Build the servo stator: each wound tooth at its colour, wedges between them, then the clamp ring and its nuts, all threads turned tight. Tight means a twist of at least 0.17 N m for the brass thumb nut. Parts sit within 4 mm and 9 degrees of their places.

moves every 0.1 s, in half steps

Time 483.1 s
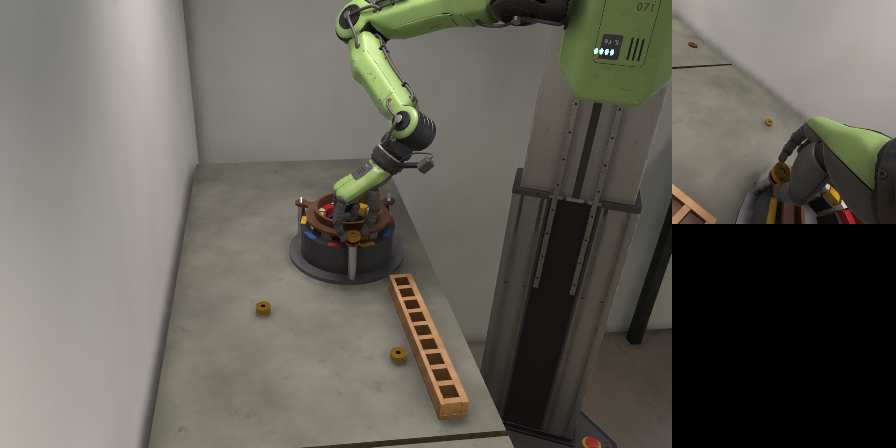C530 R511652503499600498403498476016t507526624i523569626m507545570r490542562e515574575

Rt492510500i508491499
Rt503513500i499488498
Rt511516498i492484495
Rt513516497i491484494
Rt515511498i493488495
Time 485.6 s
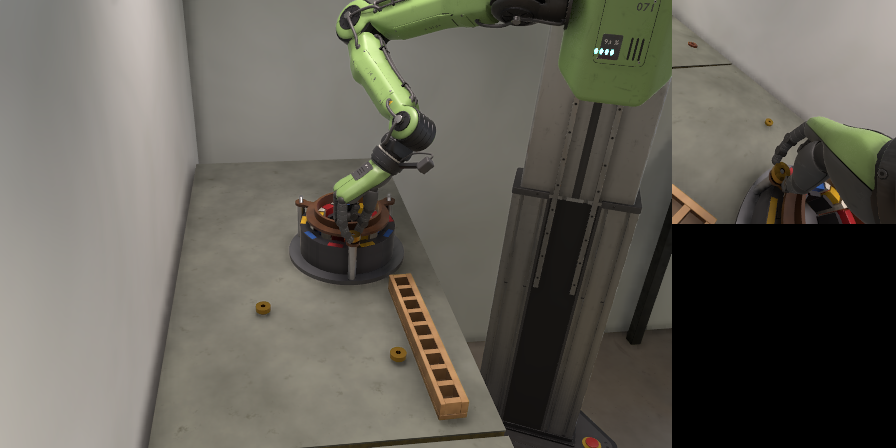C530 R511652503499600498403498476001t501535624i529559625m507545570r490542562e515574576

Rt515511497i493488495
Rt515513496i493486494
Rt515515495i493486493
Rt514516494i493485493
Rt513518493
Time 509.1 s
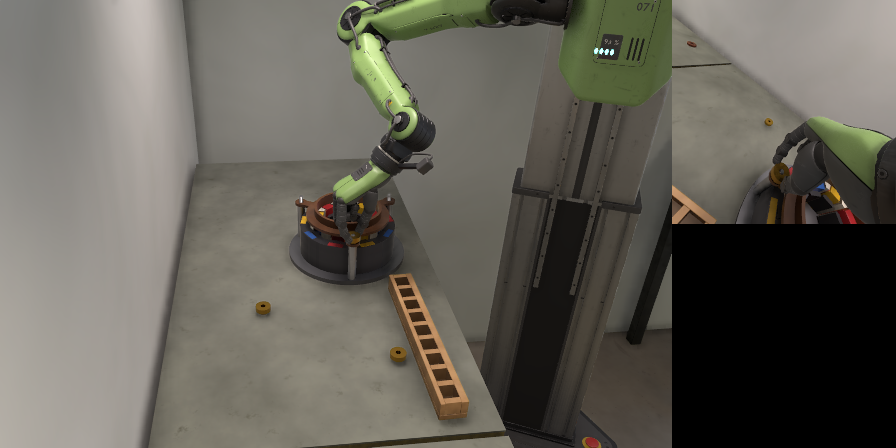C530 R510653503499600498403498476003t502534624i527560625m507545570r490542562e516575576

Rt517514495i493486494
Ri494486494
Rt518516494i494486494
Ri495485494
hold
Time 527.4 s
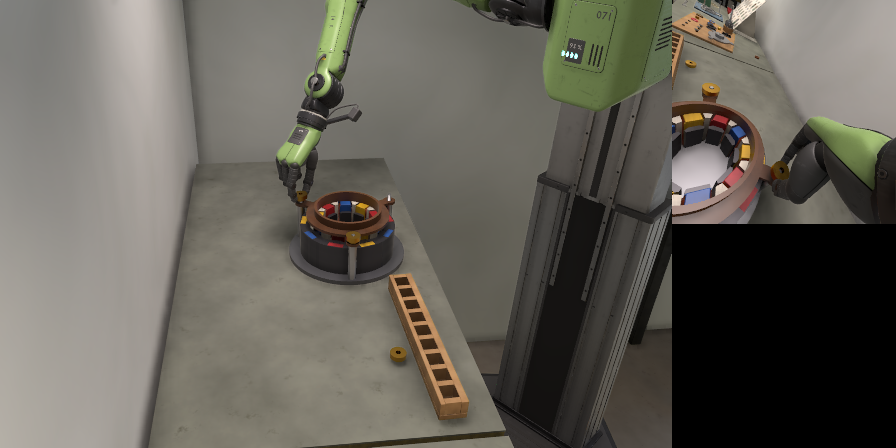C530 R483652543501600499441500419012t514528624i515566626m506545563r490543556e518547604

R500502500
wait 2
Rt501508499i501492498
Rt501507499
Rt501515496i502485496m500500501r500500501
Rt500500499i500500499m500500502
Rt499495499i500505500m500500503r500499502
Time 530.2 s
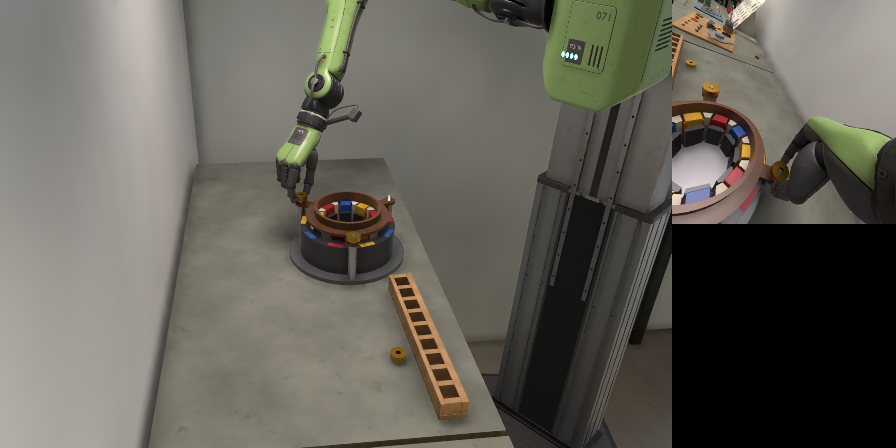C530 R483653543501600499441500419017t515525624i515569626m506545571r490542563e518547604

Rt491499500i508501500
Rt485504500i513496500
Rt484508500i514493500
Rt491509500i509492500
Rt502512499i500489498
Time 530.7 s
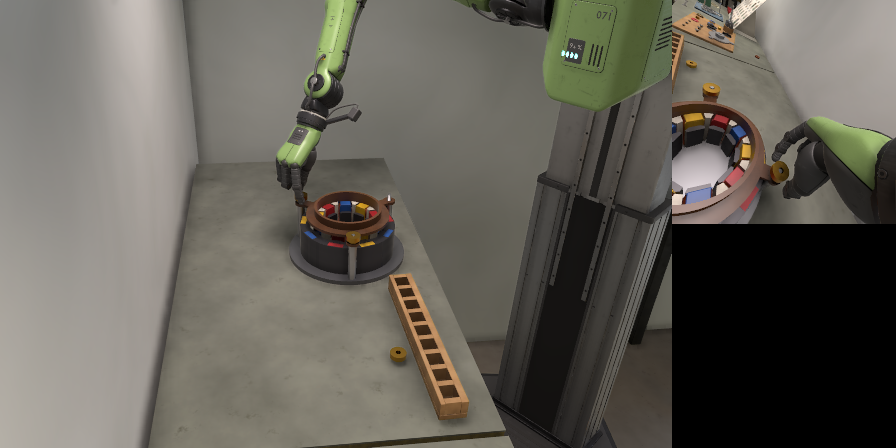C530 R484652543501600499441500419009t497530624i531564626m506545571r490542563e518547603

Rt511516498i493484496
Rt514517497i491482494
R500500500t514509499i493487496
Rt514509498i493487495
Rt514510497i492487494
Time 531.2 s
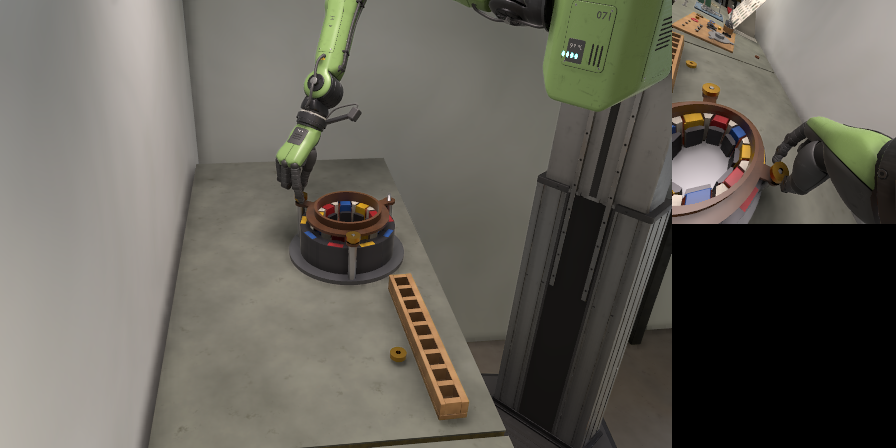C530 R483652543501600499441500419004t504534624i528561626m506545571r490542563e518547603

Rt514511496i492486494
Rt514513495
Ri494484494
Rt512517494i495483494
Rt511517494i496483494
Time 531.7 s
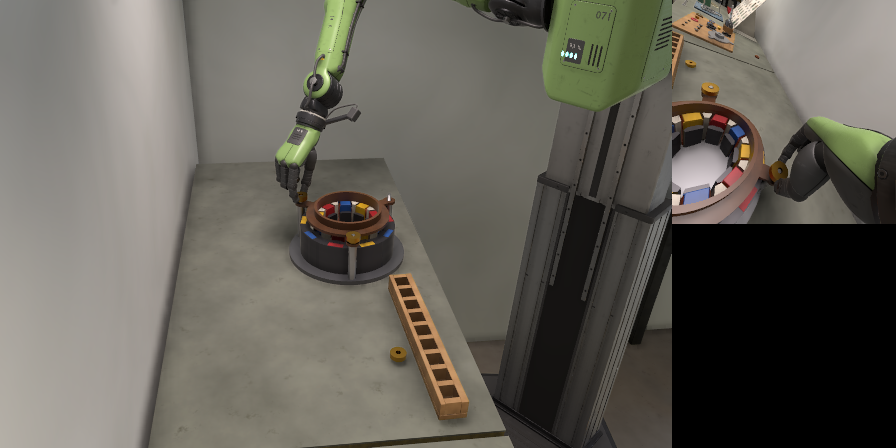C530 R483652543501600499441500419010t511530624i519565626m506545571r490542563e518547603

hold
Rt501498500i498502500
Rt499495500i499505500
Rt498495500i501505500
Rt494497499i506503499
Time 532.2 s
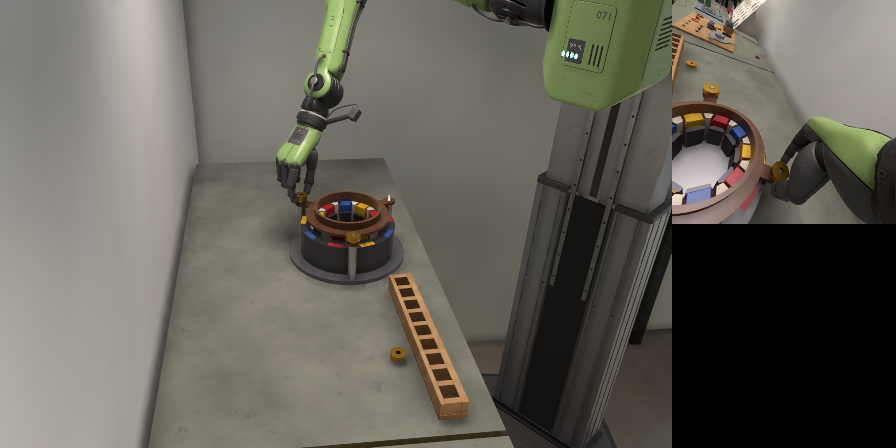C530 R484652543501600499441500419017t514525624i516570626m506545571r490542563e518547603

Rt488502500i512498500
Rt484506500i514494500
Rt487508500i511492500
Rt496510499i503490499
Rt507514499i495486497
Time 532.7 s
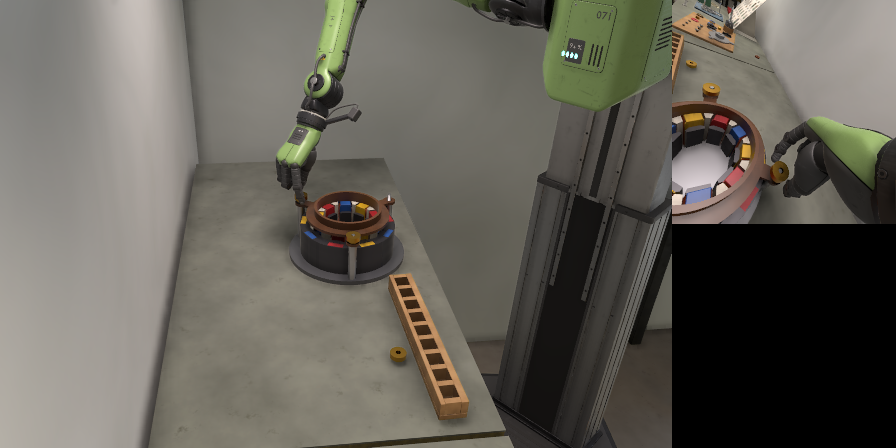C530 R484652543501600499441500419004t498533624i531561625m506545571r490542563e518547603

Rt513517498i491483495
Rt515510499i493486496
Ri493487495
Rt514510498
Rt514511496i493486494
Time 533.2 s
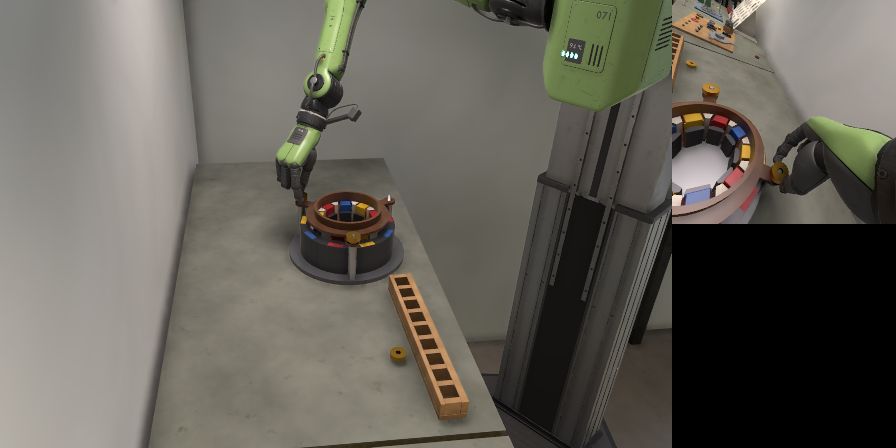C530 R483652543501600499441500419005t504533625i527562626m506545571r490542563e517547603

Rt514513495i493485493
Rt514514494i493485493
Rt513516494i494484493
Ri496483494
Rt509518494
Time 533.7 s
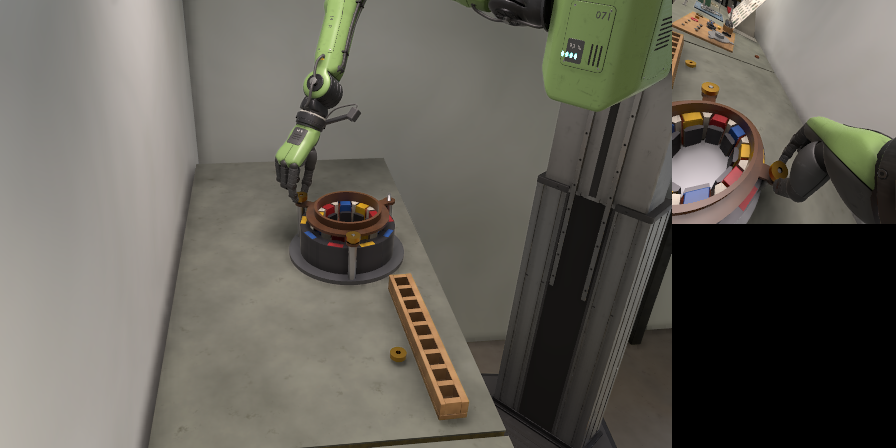C530 R483652543501600499441500419010t513530624i518565626m506545571r490542563e518547603

Rt502498500i497501500
Rt501495500i498504500
Rt500494500i499505500
Rt496496500i503503500
Rt490500500i509500500
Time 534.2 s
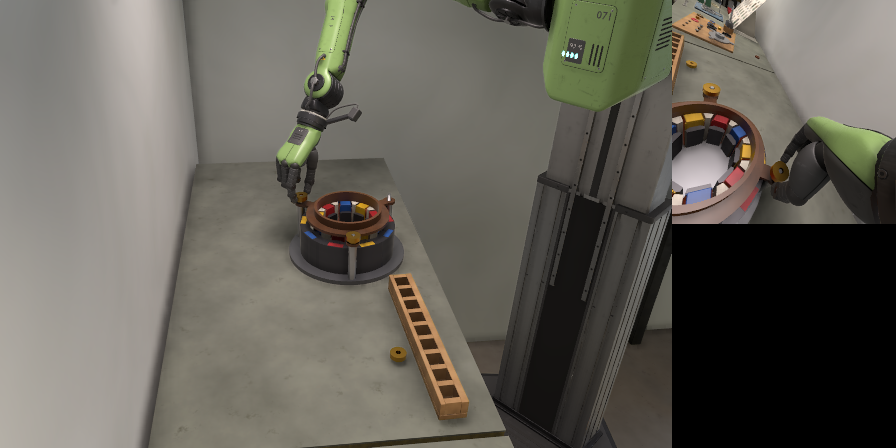C530 R484652543501600499441500419018t514524624i516570626m506545571r490542563e518547603

Rt485505500i514495500
Rt486508500i514493500
Rt493510499i507491499
Rt503513499i498488498
Rt512516498i492483496
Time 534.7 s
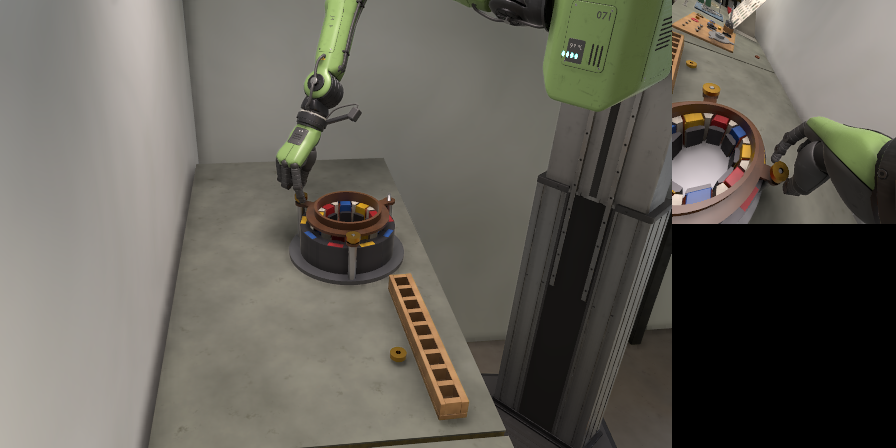C530 R484652543501600499441500419002t500536624i531560625m506545571r490542563e518547603

Rt513516497i491483494
Rt514509499i493487496
Rt514509498i493487495
Rt514510497i492487494
Rt514512496
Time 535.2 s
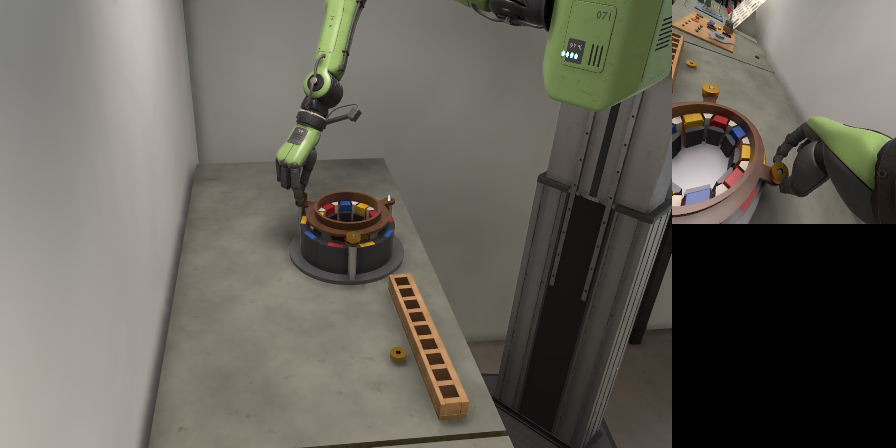C530 R483652543501600499441500419006t505532624i526562626m506545571r490542563e517547603

Rt514513495i493485493
Rt513515494i494484493
Rt512517494i495483494
Ri496483494
R503500499t508518494
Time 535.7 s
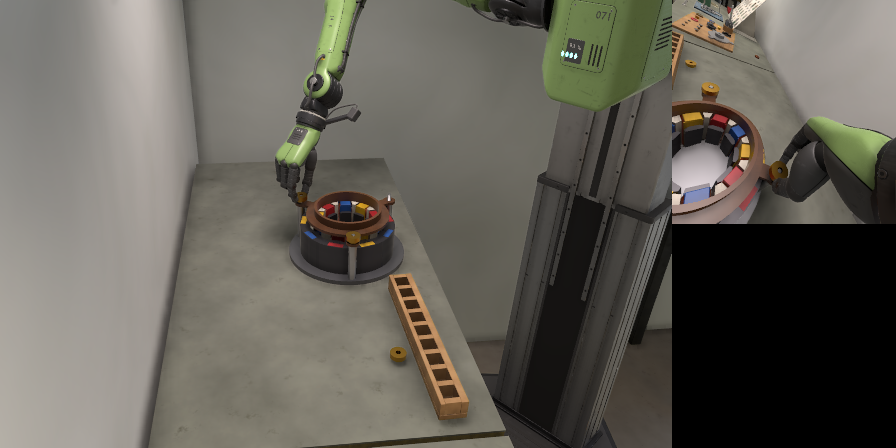C530 R483652543501600499441500419011t515529624i516565626m506545571r490542563e518547603

Rt501497500i498503500
Rt499494499i500506500
Rt497495499i502505500
Rt492498500i507502500
Rt486503500i512497500
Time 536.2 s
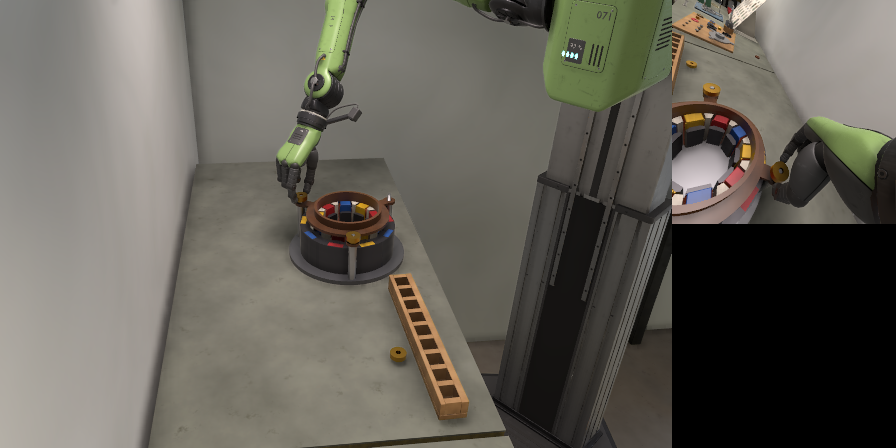C530 R484652543501600499441500419018t513524624i517570626m506545571r490542563e518547603

Rt484507500i514493500
Rt489509500i510492500
Rt499511500i502490499
Rt509515499i494485497
Rt514517497i491482494
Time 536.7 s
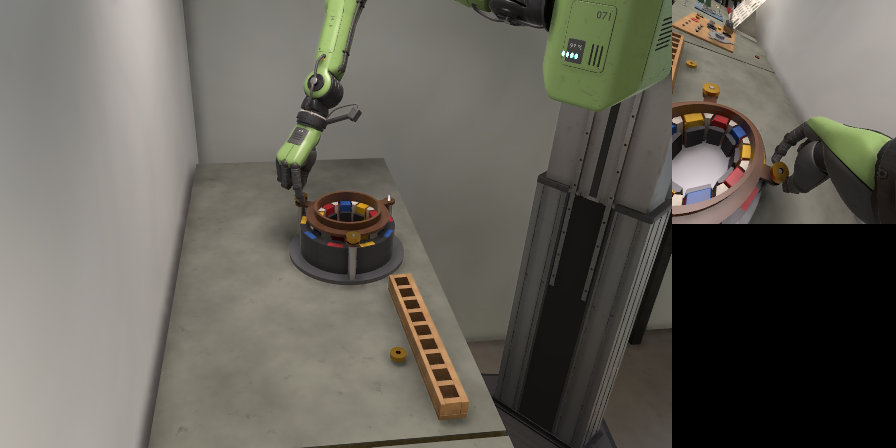C530 R484652543501600499441500419001t501536624i530560626m506545571r490542563e518547603

Rt515509499i493486496
Rt514509498i493487495
Rt514510498
Rt514511496i493486493
Rt513513495i493485493
